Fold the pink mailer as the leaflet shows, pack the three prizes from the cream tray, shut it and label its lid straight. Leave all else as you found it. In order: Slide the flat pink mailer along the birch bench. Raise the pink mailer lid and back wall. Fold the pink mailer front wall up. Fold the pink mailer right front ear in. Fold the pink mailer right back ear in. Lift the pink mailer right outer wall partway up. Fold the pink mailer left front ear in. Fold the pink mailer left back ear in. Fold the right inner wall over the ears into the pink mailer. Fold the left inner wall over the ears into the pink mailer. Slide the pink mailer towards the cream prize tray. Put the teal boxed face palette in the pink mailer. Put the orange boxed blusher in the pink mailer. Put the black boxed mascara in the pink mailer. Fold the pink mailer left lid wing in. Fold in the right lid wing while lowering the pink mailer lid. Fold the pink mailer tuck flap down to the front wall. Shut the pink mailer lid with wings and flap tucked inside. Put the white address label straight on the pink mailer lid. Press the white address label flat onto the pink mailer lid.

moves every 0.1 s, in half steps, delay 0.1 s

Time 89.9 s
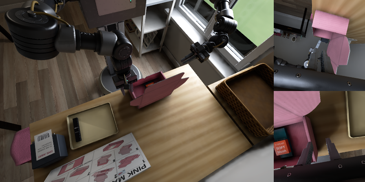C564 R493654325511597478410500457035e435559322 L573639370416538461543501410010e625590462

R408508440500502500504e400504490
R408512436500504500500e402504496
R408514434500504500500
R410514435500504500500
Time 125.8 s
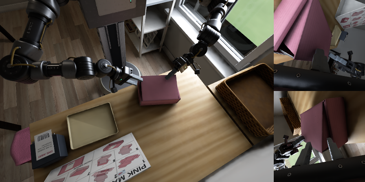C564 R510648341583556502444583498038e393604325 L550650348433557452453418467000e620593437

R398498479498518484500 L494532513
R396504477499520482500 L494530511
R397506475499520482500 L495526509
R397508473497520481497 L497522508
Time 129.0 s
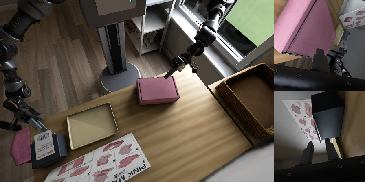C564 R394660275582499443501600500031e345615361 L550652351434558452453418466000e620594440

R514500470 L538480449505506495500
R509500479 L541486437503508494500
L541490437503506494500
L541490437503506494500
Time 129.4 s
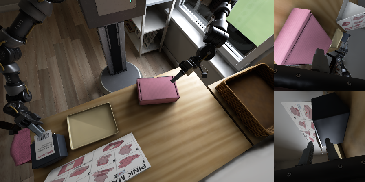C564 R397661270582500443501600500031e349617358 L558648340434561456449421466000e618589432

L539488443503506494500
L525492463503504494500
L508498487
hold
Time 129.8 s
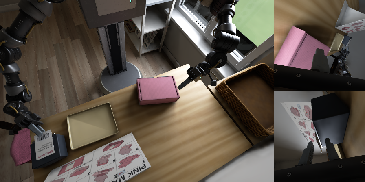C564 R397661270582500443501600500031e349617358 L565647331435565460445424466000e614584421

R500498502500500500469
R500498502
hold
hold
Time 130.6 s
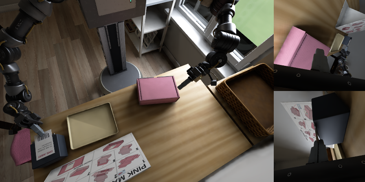C564 R397660270582500443500600500000e349617358 L565646331435565460445424466000e614584421

hold
hold
R500500502
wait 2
R497486504
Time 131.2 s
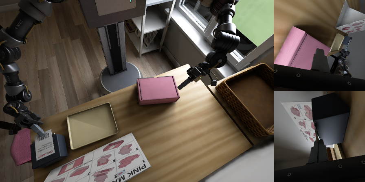C564 R397660270582500443501600500000e349617358 L565646331435565460445424466000e614584421

R497470506
R495456509500500502500
R494448513e467440503
R493442517e467436505
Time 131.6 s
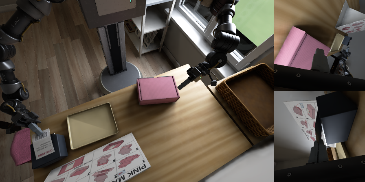C564 R396655271582500443500600500000e345611358 L565646331435565460445424466000e614584421

R496442526
R527458538
R564474550500504500500
R587490555502506500500
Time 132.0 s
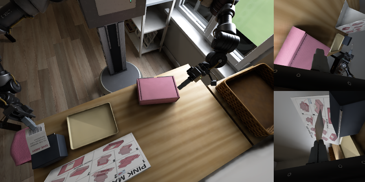C564 R397645277582500442500600500000e338598361 L564646331435565460445424466000e614584421

R595498554502506500500 L502500500
R601502553502506500500
R600502553502506500500
R599502555502504500500
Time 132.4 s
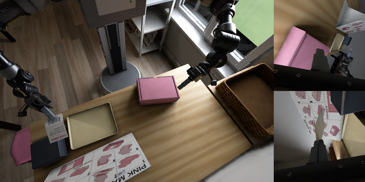C564 R416643288579501438500600501000e336595362 L565646331435565460445424466000e614584421

R598502552500504500500
R600502553500506500500
R600502553502506500500e538554477
R600502553502506500500
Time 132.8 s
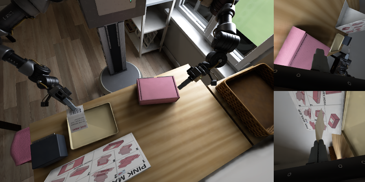C564 R437644299576502435499600502000e340603360 L565646331435565460445424466000e614584421

R600500551502506500500
R600502553502506500500
R598502552500506500500
R598502552500506500500e585594496
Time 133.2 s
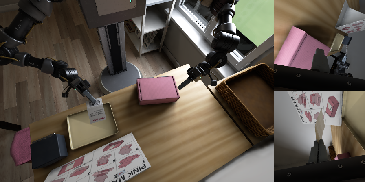C564 R458644310573503432499600504000e351618356 L565646331435565460445424466000e614584421

R598502552502506500500e599596502
R600500553502506500500e609600514
R600502553502506500500e617598527
R600502553500506500500e626592538
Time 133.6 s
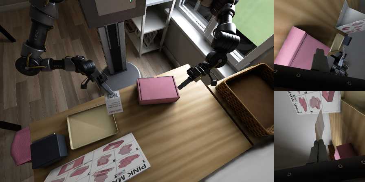C564 R479645321570504428499600504000e371638356 L565647331435565460445424466000e614584421

R600502553500508500500e630584549
R597502554502508500500e627578571
R598500552502506500500e623570588
R598502552502506500500e618562604
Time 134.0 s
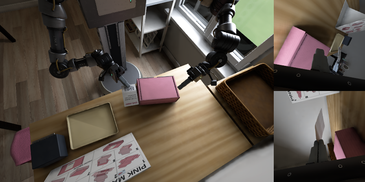C564 R500645332566505425499600505000e397656367 L565646331435565460445424466000e614584421

R598502552500506500500e619542598
R599502555502506500500e619524588
R596504552502506500500e610512591
R579514544506506501500e588504579
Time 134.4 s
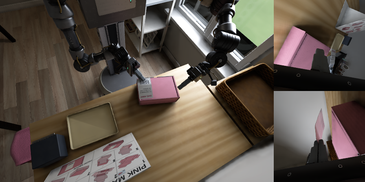C564 R521646343562506422499600506000e422666387 L565646331435565460445424466000e614584421

R558522533508504501500e563498556
R532516519
hold
hold
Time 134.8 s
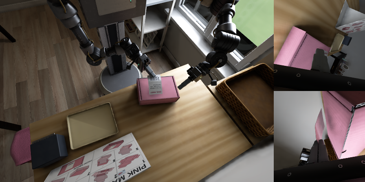C564 R534649350560509420499599510000e436666399 L565646331435565460445424466000e614584421

hold
hold
R502506488 L466508495
R503512480 L432514492
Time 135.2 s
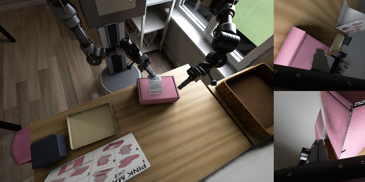C564 R534649350560509420499599510000e436666399 L565646331435565460445424466000e614584421

R502518486502500500500 L415516490
R498518498504500501500 L415514490500500502500
R499518508506500501500 L417516490
R501518508 L423518491
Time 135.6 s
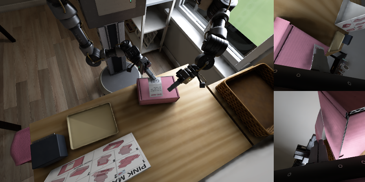C564 R534652347560510421499599512000e435666398 L549650329435564460445424466000e610588417

R501510506502500500500 L442524494e479514475
L462530497
R500500500 L480530497
R500500500 L488528500
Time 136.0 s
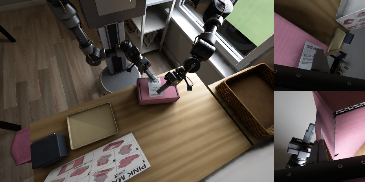C564 R534654349560512421498599514000e435666399 L537654327435564460445423466000e606592411

L496524501
R500498500500500500513 L498518500
L500510498
R500498502 L500508498
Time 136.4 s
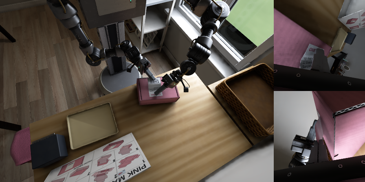C564 R534655348560512421498599514000e435666399 L535659327434564460446423467000e604595411

hold
R498502502
R488498512
R478496527
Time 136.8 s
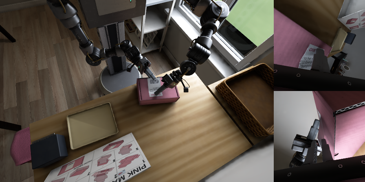C564 R534654349560512421498599514013e435666399 L535659327434564460446423467000e604596411

R466492538499494504500
R454486540497488506504 L500506502
R434480537497480508500e419508484 L499496510
R419474529495474509508 L497486520
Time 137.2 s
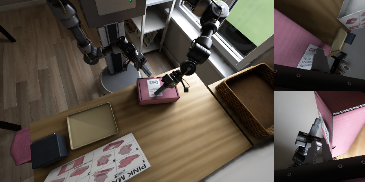C564 R527653356563513423495599513013e428668402 L535659327434563459446423467000e604596411

R410476509497472506500 L495488532
R405478488498474502505 L497498538
R403480474498476500500e350450390 L498514526
R406482468500476500504e348424379 L499518510
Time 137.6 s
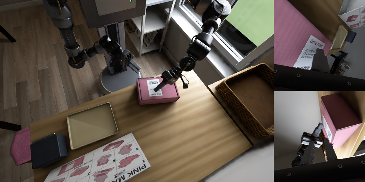C564 R509648359576514436489599509026e403666391 L534658333435564460445423467000e608595415

R404484466500476500500e344396378 L497502510
R409484471500478500500e355380396 L497486520
R442488484500486500500 L495488534
R479496495 L496500540
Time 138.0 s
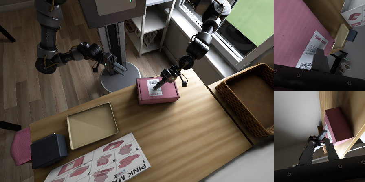C564 R489644352585514449488599507030e372647368 L534658336435564460445423466000e609596417

L500514528
L502516512
R500500498 L499502510
L495486518
